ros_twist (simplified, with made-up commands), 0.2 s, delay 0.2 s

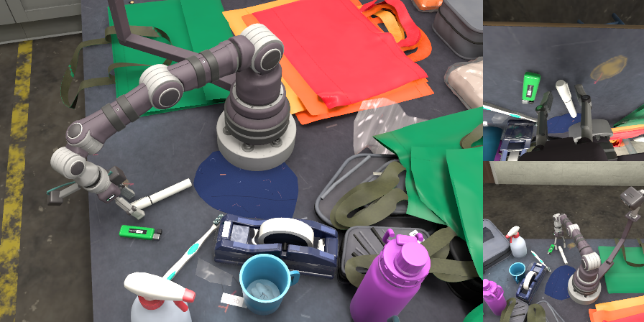R 279 -112 27, -33 18 -93, -48 -88 0, 40. Camera 562 309 777, -51 -32 -80, -53 85 0

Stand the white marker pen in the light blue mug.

twist: {linear: {x: 0.000, y: 0.000, z: -0.004}, angular: {x: 0.00, y: 0.00, z: 0.00}}
gripper: {position: 0.000}
